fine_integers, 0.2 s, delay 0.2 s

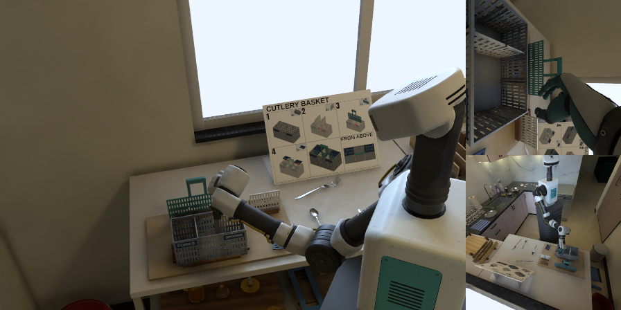R 575 -342 152, -10 -56 -82, 99 -13 -3, 26, tips 15 26 125, 23 67 126, 7 67 125, -10 40 66, -21 39 59. Base. Camera -45 681 1129, 42 -72 -56, -89 -46 -7
57474,-34220,15242,20146,17858,-6516,2578,1463,2635,12463,2343,6715,12556,666,6710,12539,-974,4038,6606,-2127,3854,5873,0,0,0

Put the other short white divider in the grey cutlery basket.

52799,-42414,14934,24211,12637,-8453,2568,1468,2563,12462,2345,6704,12558,664,6717,12536,-976,4050,6584,-2098,3850,5882,5,5,1
